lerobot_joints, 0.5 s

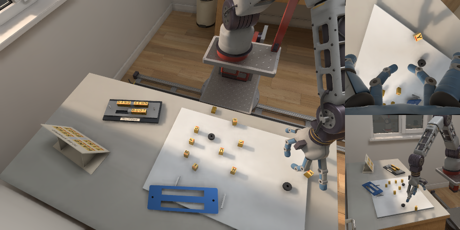R joints -34 40 94 -1 46 1, 792 330 84, 0 -1 -100, 83 56 0, 126, tips 18 -98 131, 18 104 128, -18 20 147, -18 -20 147. Torso joints 386. Camera 1184 109 758, -50 -29 -82, -39 92 -8
{"j1.pos": -33.7, "j2.pos": 39.8, "j3.pos": 94.0, "j4.pos": -1.0, "j5.pos": 46.4, "j6.pos": 0.7, "grip.pos": 100, "thumb_x.pos": 18.4, "thumb_y.pos": -98.3, "thumb_z.pos": 130.6, "index_x.pos": 18.4, "index_y.pos": 103.5, "index_z.pos": 128.0, "middle_x.pos": -18.4, "middle_y.pos": 19.7, "middle_z.pos": 146.7, "ring_x.pos": -18.4, "ring_y.pos": -19.6, "ring_z.pos": 147.1, "t1.pos": 386.4}

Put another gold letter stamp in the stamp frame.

{"j1.pos": -39.4, "j2.pos": 45.9, "j3.pos": 84.5, "j4.pos": -0.6, "j5.pos": 49.9, "j6.pos": -18.8, "grip.pos": 100, "thumb_x.pos": 18.4, "thumb_y.pos": -98.3, "thumb_z.pos": 130.6, "index_x.pos": 18.4, "index_y.pos": 103.5, "index_z.pos": 128.6, "middle_x.pos": -18.4, "middle_y.pos": 19.4, "middle_z.pos": 146.8, "ring_x.pos": -18.4, "ring_y.pos": -19.7, "ring_z.pos": 147.0, "t1.pos": 386.3}
